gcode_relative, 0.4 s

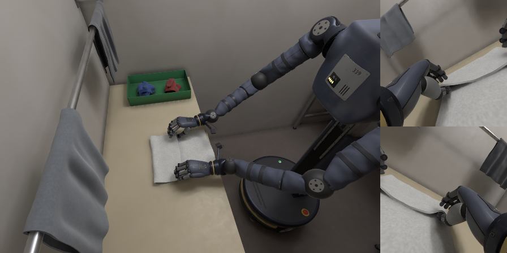R 733 -126 834, 69 20 -70, 70 4 71, 18, tips 15 30 124, 21 63 125, 4 64 125, -13 63 121, -27 66 109. L 722 75 834, 71 -12 -70, -70 -3 -71, 18, tips 15 -31 124, 21 -63 125, 4 -64 125, -13 -63 122, -27 -66 109. Base. Camera 741 494 1636, -10 -64 -76, -99 14 0

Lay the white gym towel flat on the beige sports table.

T1 G91 G1 X-15.5 Y-0.8 Z4.3 A0.0 B0.0 C0.0 S68.6
T1 M100 (thumb) -0.1 -27.4 0.4
T1 M100 (index) -0.3 27.7 -0.4
T1 M100 (middle) -0.1 26.0 0.1
T1 M100 (ring) 0.3 24.1 0.3
T1 M100 (little) -0.7 26.7 -0.8
T2 G91 G1 X-15.5 Y-0.9 Z4.3 A0.0 B0.0 C0.0 S70.3
T2 M100 (thumb) 0.0 28.7 0.2
T2 M100 (index) 0.1 -27.5 0.2
T2 M100 (middle) 0.0 -25.4 0.6
T2 M100 (ring) 0.7 -26.6 0.3
T2 M100 (little) -0.3 -26.3 -1.5
